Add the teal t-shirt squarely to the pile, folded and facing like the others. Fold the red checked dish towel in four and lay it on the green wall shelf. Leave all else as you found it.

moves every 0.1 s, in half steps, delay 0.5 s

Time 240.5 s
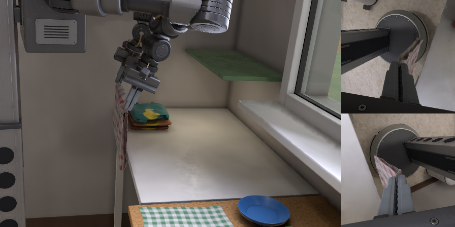C519 R471600554463593492409463480002e526515511 L454600633463593492591537520003e467509692

hold
hold
hold
hold
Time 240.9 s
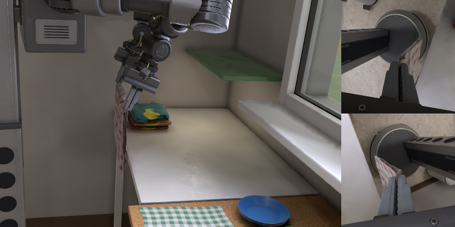C519 R471600554463593492409463480002e526515510 L454600633463593492591537520003e467509692

hold
hold
hold
hold
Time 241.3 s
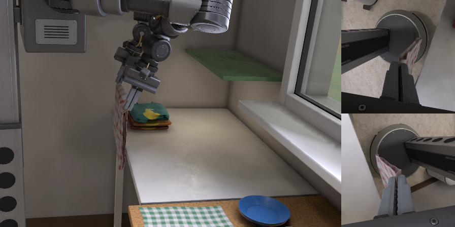C519 R471600554463593492409463480002e526515510 L454600633463593492591537520003e467509692

hold
hold
hold
hold
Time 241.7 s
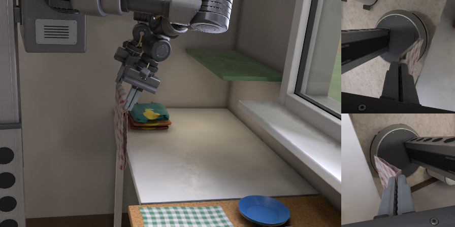C519 R471600554463593492409463480002e526515510 L454600633463593492591537520003e467509692

hold
hold
R498516500 L498516500
R498532500 L500532500
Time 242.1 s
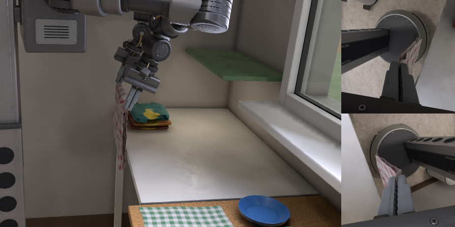C519 R471600554463593492409463480002e526515510 L454600633463593492591537520003e467509692

R500542500e499526504 L500542500
R502542500e498530502 L502542500
R502544500e498530502 L500544500
R500544500 L500544500
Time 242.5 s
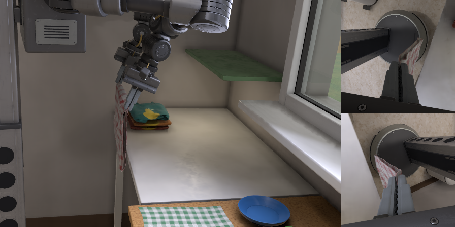C519 R471600554463593492409463480002e526515510 L454600633463593492591537520003e467509692

R500544500 L500544500
R502542500 L504542503e501528492
R508544501 L508544503e501524492
R516544504500500498500 L516544504500500498500
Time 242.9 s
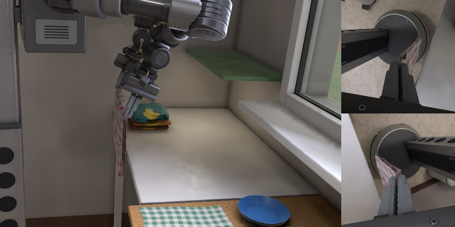C519 R471608554463593492409462480002e526520511 L454608633463593492590538520003e467515691

R525544505501500496500 L524544503501500496500
R533542507501500496500 L531542506501500494500
R537538507501500494500 L537538509501500494500
R539534509501500494500 L541534510501500494500
